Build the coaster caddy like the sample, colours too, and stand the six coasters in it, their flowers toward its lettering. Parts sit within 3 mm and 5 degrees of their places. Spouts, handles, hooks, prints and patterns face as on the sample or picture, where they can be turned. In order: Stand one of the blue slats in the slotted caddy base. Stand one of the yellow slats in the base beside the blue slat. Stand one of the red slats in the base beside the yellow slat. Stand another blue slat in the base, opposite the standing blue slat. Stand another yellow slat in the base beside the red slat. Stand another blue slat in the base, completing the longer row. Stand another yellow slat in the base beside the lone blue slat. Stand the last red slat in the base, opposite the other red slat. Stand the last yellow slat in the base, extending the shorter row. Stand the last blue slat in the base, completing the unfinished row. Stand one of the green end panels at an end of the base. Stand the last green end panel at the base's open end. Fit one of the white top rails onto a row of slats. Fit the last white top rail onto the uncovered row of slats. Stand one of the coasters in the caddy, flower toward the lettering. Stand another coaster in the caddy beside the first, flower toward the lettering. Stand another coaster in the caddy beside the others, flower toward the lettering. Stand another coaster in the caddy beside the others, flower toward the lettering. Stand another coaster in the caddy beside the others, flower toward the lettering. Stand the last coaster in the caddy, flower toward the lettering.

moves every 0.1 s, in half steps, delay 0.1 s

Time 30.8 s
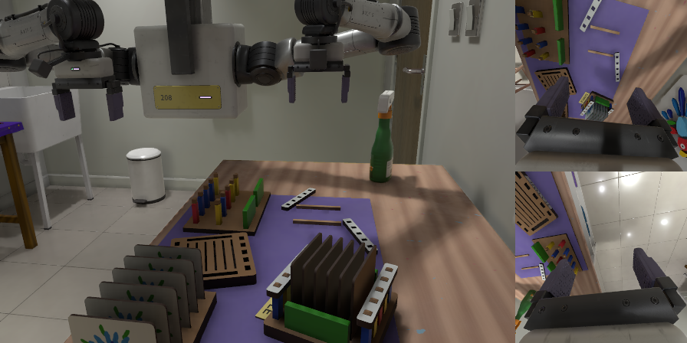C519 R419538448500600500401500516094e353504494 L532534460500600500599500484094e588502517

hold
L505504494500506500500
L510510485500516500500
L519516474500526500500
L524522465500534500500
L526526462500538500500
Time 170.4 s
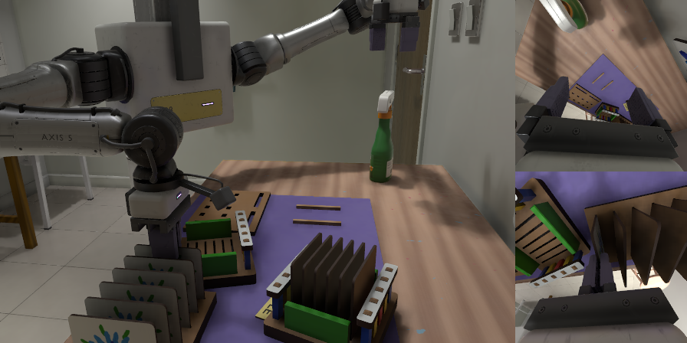C519 R465579385500600500482500402003e384526389 L579512498500600500539500408094e578488577

R500496500
R500474500
R501452498500504500500
R501446498501518498500
R500450500500530500500
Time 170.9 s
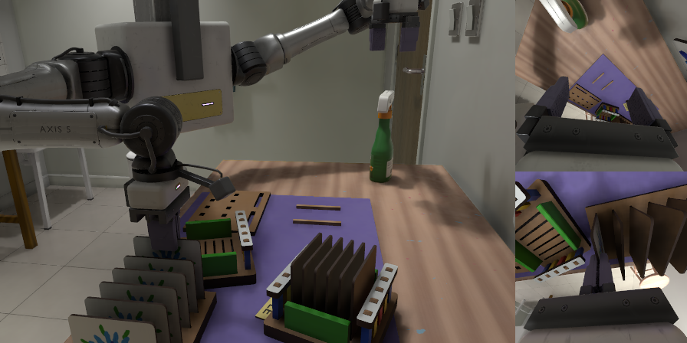C519 R466572385500600500480500402002e384523389 L579512498500600500539500408094e578488577

R499454504500538500500
R501456508500538500500
R500460518500538500500e500478500 Le500498500
R501464527500538500500
R500472534500538500500
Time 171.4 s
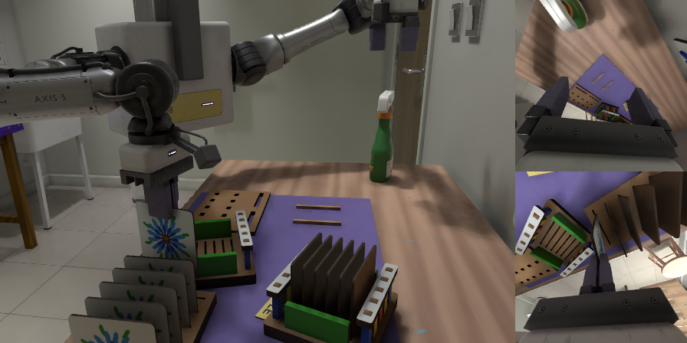C519 R466562387500600500452500412002e384519389 L579512498500600500539500408094e578488577

R500480541500538500500
R500484544500538500500
R501484543500538500500
R501484543500538500500
R501484543500538500500
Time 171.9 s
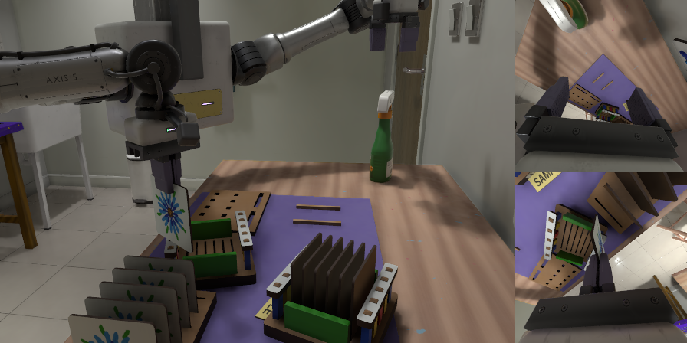C519 R466555398500600499423500437002e385516389 L579512498500600500539500408094e578487577

R500486544503538500500
R502488545503538500500
R503498544500538500500e510490498
R503508541500538500500e510494498
R500526534500538500500e511502499
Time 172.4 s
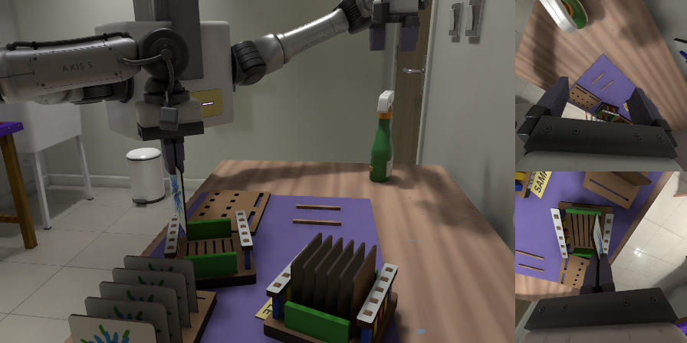C519 R466553409500600500407500464002e388515388 L579512498500600500539500408094e578487577

R501542524500534503500
R505566512499522507500
R509582505498508512500
R509572502498502512500
R504550501499500507500
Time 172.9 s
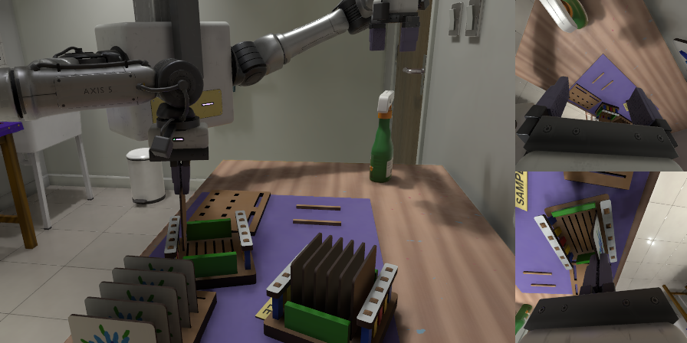C519 R468568414494600499401494486002e394521387 L579512498500600500539500408094e578488577

R501526498
hold
hold
R500498500499500502500
hold
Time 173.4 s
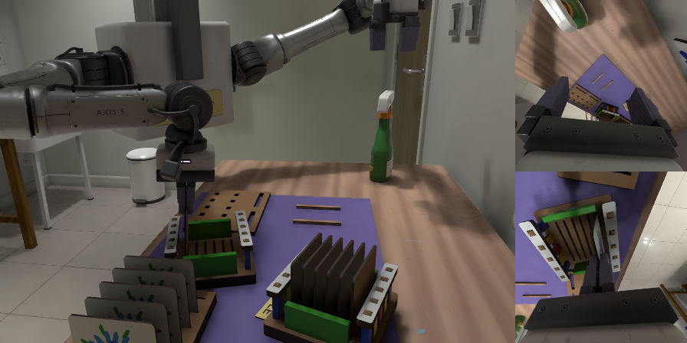C519 R468573414492600499401491487002e395522387 L579512498500600500539500408094e578488577

hold
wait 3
R500504500
R502508501501500498500
R506508502
R509504502
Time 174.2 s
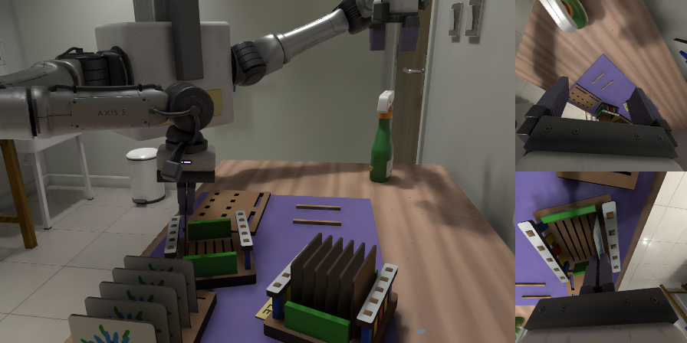C519 R468574414492600499401492486002e395523387 L579512498500600500539500408094e578488577

R504504501501500498500
R497506500501500496500
hold
hold
hold
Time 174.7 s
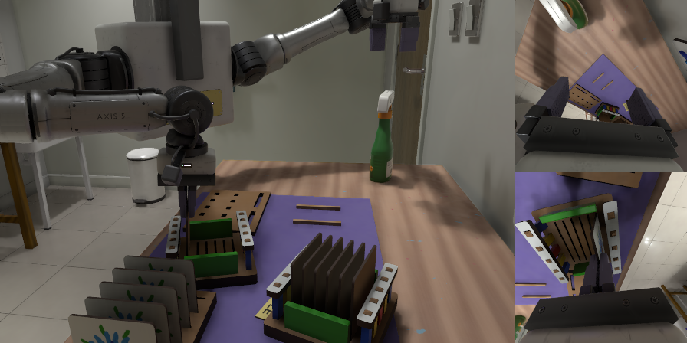C519 R468575414493600499401493486002e395524387 L579512498500600500539500408094e578488577

R494506498502500491500
R487512497503500484500
R486514499501500483500
R490508500501500486510
R494504501501500493506
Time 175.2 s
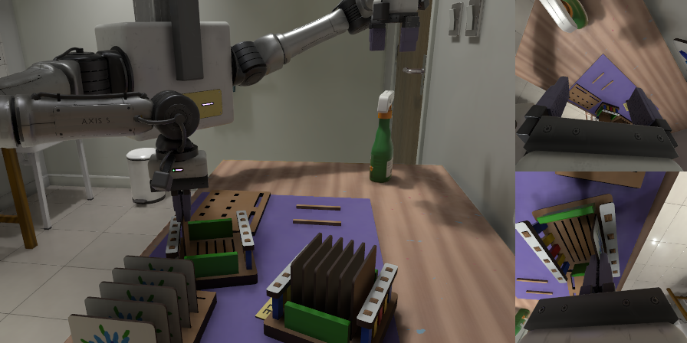C519 R466577414503600500401503486002e387526388 L579512498500600500539500408094e578488577

hold
hold
hold
hold
R501496498
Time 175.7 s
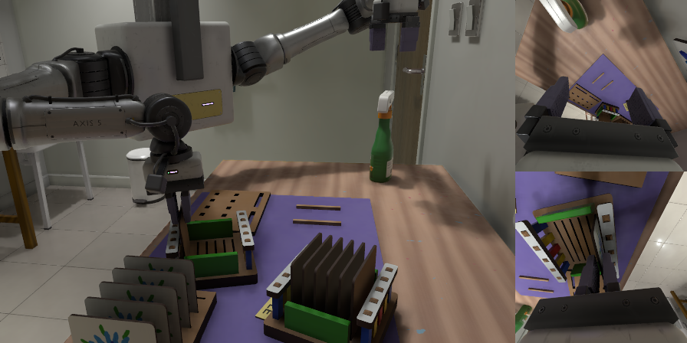C519 R466578414505600501401505486006e386526388 L579512498500600500539500408094e578488577

R500480497500496500500
R499466494500490500512
R498468480500478500500
R498482467499466502500
R499492460499460502500e489488501
